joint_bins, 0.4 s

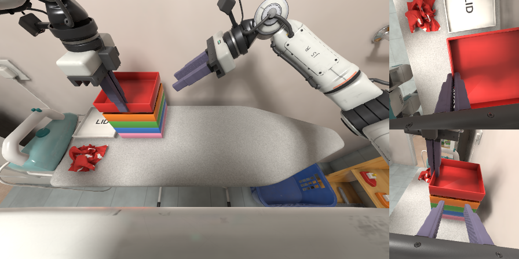R joints 74 29 -59 91 -74 66 144, 498 51 1099, 0 82 -58, 100 0 0, 44. L joints 115 48 -100 108 -72 94 -30, 421 212 1064, 0 0 -100, 100 0 0, 3. Torso joints 384. Base. Head 0 55. Camera 142 0 1342, 57 0 -82, 0 -100 0

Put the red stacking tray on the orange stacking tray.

128 128 128 128 128 128 128 88 127 128 128 129 127 127 129 0 128 128 128 128 128 128
